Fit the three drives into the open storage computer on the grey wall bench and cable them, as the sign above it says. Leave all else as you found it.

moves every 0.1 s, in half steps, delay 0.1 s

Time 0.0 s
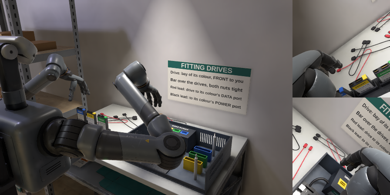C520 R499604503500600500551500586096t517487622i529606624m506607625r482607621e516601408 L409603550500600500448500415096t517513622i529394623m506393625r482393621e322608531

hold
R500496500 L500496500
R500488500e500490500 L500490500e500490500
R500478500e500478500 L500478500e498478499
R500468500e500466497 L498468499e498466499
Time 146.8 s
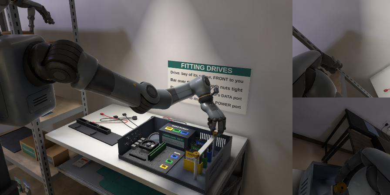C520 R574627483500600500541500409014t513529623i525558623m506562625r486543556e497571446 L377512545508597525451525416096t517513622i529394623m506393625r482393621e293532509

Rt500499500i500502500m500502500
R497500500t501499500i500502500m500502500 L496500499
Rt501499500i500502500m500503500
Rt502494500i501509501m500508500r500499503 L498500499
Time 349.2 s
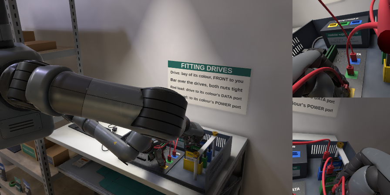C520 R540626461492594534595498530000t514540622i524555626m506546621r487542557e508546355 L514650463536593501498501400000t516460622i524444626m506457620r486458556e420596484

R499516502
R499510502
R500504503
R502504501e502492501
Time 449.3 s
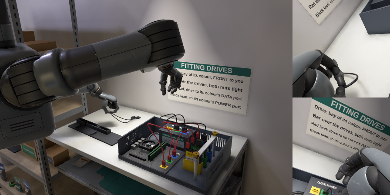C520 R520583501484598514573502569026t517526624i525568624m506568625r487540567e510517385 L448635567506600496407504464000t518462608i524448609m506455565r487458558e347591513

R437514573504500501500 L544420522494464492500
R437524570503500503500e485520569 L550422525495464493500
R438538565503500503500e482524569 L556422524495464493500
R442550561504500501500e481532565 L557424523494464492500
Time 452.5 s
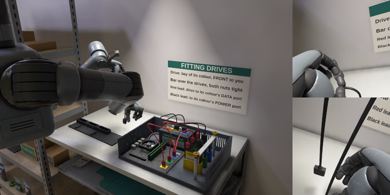C520 R477636543479595523574500568026t517526624i525568624m506568625r487540567e485557432 L468584549531595500479507402000t518462608i524449609m506455565r487458558e379598513

hold
hold
hold
hold
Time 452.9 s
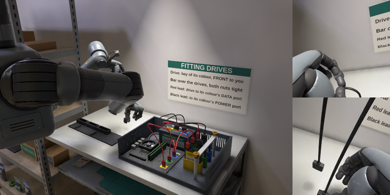C520 R477636543479595523574500568026t517526624i525568624m506568625r487540567e485557432 L468584550531595500479507402000t518462608i524449609m506455565r487458558e379598513

hold
hold
hold
hold
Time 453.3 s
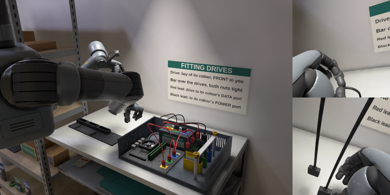C520 R477636543479595523574500568026t517526624i525568624m506568625r487540567e485557432 L468584550531595500479507402000t518462608i524449609m506455565r487458558e379598513

hold
hold
hold
hold
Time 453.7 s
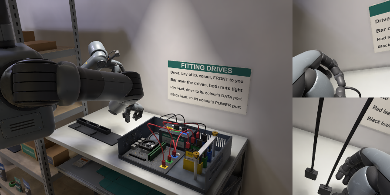C520 R477636543479595523574500568026t517526624i525568624m506568625r487540567e485557432 L468584550531595500479507402000t518462608i524449609m506455565r487458558e379598513

hold
hold
hold
hold
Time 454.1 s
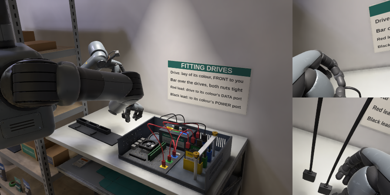C520 R477636543479595523574500568026t517526624i525568624m506568625r487540567e485557432 L468584549531595500479507402000t518462608i524449609m506455565r487458558e379598513

hold
hold
hold
hold
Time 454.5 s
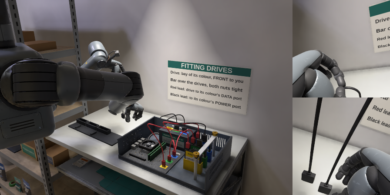C520 R477636543479595523574500568026t517526624i525568624m506568625r487540567e485557432 L468584549531595500479507402000t518462608i524449609m506455565r487458558e379598513

hold
R488500508500490500500
R475500513499482502500
R471498515499482502500
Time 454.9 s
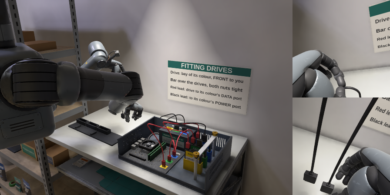C520 R475636544478595522570500571026t517526624i525568624m506568625r487540567e485557432 L468584549531595500479507402000t518462608i524449609m506455565r487458558e379598513

R477498512502484501500
R486498507502490501500
R496500502
hold
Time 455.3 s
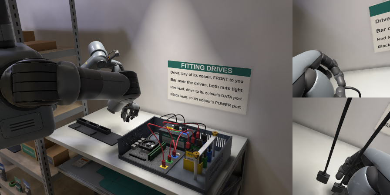C520 R471636546475595519563501578026t517526624i525568624m506568625r487540567e483557434 L468584550531595500479507402000t518462608i524449609m506455565r487458558e379598513

hold
R498500499498502499500t500504500i500498500m500497500
R497500500498504499500t500506500i500496500m500495500
R497500500500504500500t500506500m500495500
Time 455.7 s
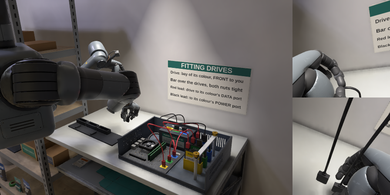C520 R471636546475595519564501577023t517527624i525567624m506567625r487540567e483557434 L468584550531595500479507402000t518462608i524449609m506455565r487458558e379598513

Rt500506500i500496500m500495500
Rt500505500i500496500m500495500
Rt500505500i500496500m500495500
Rt500505500i500496500m500495500
